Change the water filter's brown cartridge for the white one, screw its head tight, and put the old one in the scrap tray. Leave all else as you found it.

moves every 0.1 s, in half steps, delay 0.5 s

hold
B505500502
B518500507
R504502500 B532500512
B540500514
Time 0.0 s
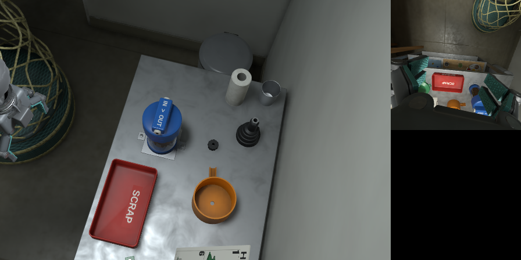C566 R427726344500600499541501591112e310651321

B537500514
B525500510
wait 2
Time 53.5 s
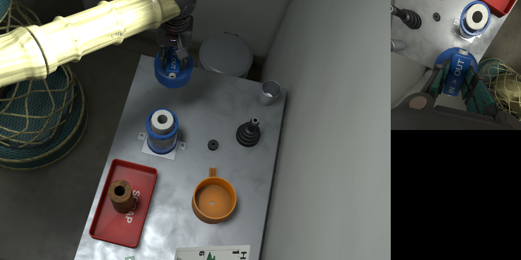C566 R508743401500600500400500509034e407661334

R491542455
R497548481500502500500
R499542497
R499528502e506514496
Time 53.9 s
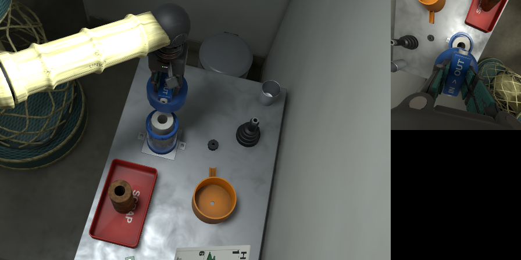C566 R504741380500600500402500519034e396664325

R499512502e503510497
R499502502500502500500e501504498
hold
hold
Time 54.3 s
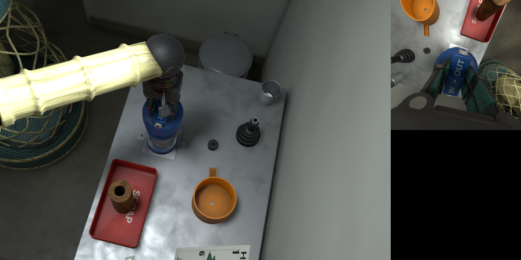C566 R503750371500600500403500522034e394667322

hold
hold
hold
R497502501
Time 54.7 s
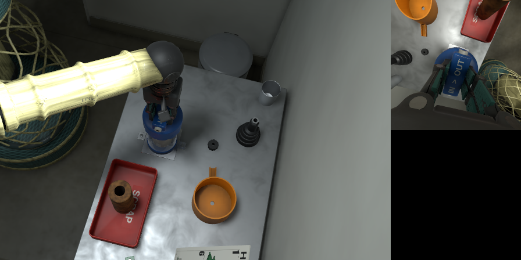C566 R503753371500600500403500523034e395669322

R497504501
R499506502
R499506502
R499506502
R500506500
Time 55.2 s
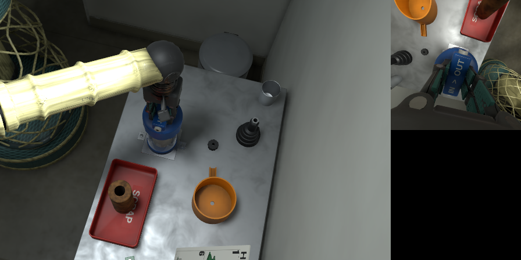C566 R503753371500600500403500523034e395669321

R500506500
R499504502
R500498500
hold
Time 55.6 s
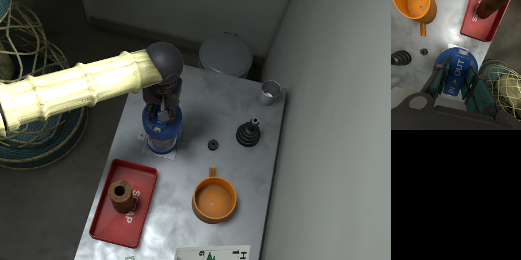C566 R502755371500600500403500523034e395669321

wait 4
R500498500500520500500
R500498500500542500500
R500498500500562500500e502484510
R500498500500578500500
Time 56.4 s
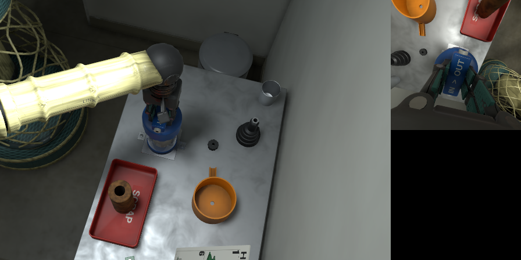C566 R502756371500600500403500523034e395669321

R500498500500592500500e503476514
R500498500500600500500
R500498500500598500500e504472517
R502500501500584500540
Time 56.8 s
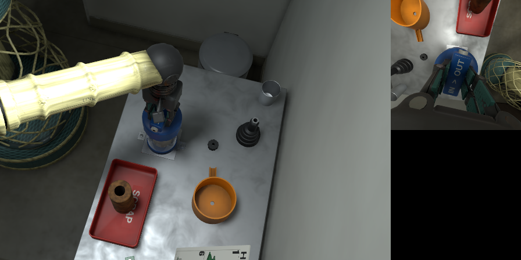C566 R502756371500600500413500550034e395667323

R502496501500544500540
R502494501500498500540
R501494503500450500540e498518488
R499496502500414500537
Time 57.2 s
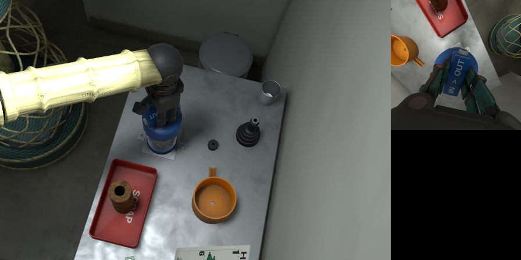C566 R502756371500600500468500595034e396661326

R500498500500398500500e497532481
R500496500500396500500
R500498500499396502500e498530484
R501496503498396499500
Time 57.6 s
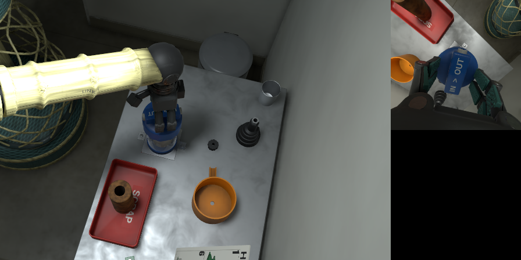C566 R503755372500600500471500596091e396660326

R499500502500398500500e497526486
R500498500500396500500e497528486
R500500500500396500500
R500502500500396500500e500526489
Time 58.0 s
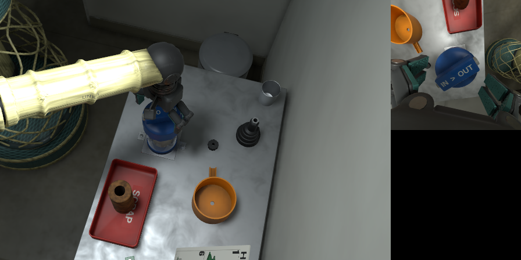C566 R503754371500600500411500546112e395667323

R499502502500396500500
R499504502500398500500e500526489
R500502500498396499500
R500504500500396500500e501524492
